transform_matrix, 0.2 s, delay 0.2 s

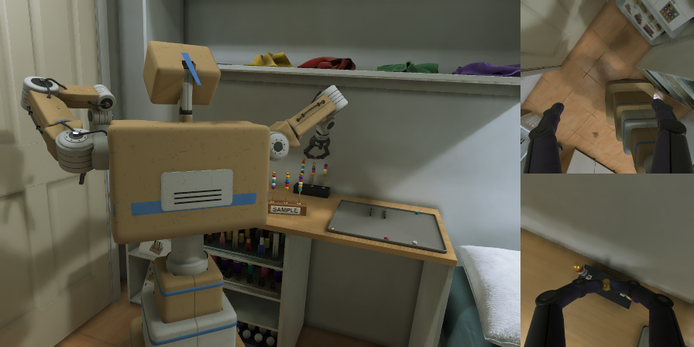R 416 -713 178, 53 -21 -83, -37 -93 0, 8, tips 0 -14 130, 0 11 130. L 409 217 136, 0 0 -100, 0 -100 0, 126, tips 0 75 146, 0 -74 147. Base. Camera -984 233 521, 88 -41 -25, -41 -91 5
right matrix: 0.767 -0.368 0.526 0.416 -0.306 -0.930 -0.206 -0.713 0.565 -0.003 -0.825 0.178; gripper: 0.008; thumb: 0.000 -0.014 0.130; index: 0.000 0.011 0.130
left matrix: 1.000 0.000 -0.002 0.409 0.000 -1.000 0.001 0.217 -0.002 -0.001 -1.000 0.136; gripper: 0.126; thumb: 0.000 0.075 0.146; index: 0.000 -0.074 0.147
base: 0.000 0.000 0.000

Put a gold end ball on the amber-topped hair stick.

right matrix: 0.765 -0.368 0.528 0.419 -0.305 -0.930 -0.207 -0.713 0.567 -0.003 -0.824 0.165; gripper: 0.000; thumb: 0.000 -0.010 0.127; index: 0.000 0.003 0.126
left matrix: 1.000 0.000 -0.001 0.409 0.000 -1.000 0.001 0.217 -0.001 -0.001 -1.000 0.136
